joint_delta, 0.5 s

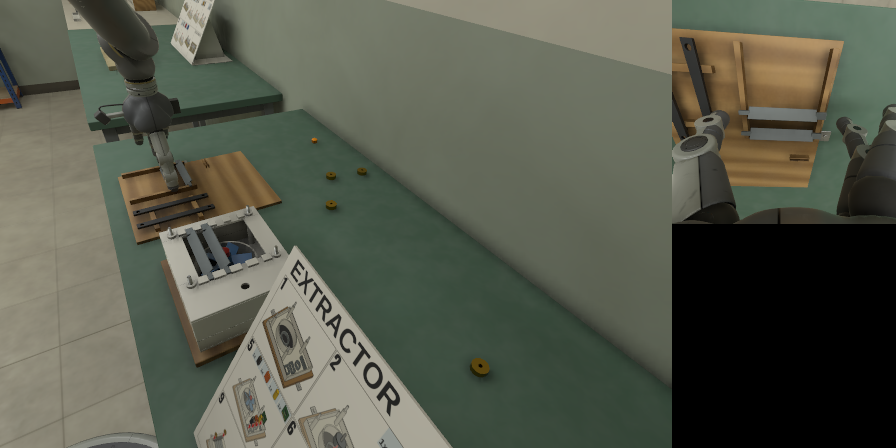R joints -38 49 14 88 -28 51 -43, 474 459 48, 0 2 -100, 6 100 2, 150, tips 0 -88 176, 30 124 157, 0 85 178, -30 125 157. Torso joints 824. Base. Camera 344 -406 511, 48 62 -63, 81 -58 5

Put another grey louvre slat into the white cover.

R496522496496500480511499t500500500i500500500m500500500r500500500 B500500500
